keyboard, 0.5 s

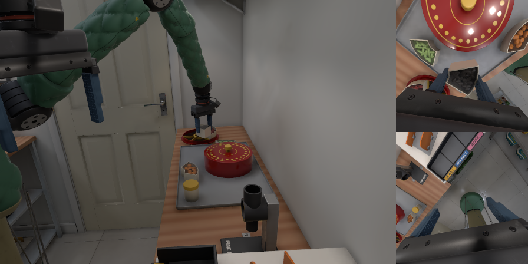R -197 104 326, 0 100 0, -56 0 -83, 110. L 7 419 1146, 0 100 0, -82 0 -57, 58. Base. Camera 1411, -2 35 93, 100 5 0

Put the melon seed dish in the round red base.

L> a41 f1 w108 e2 x8
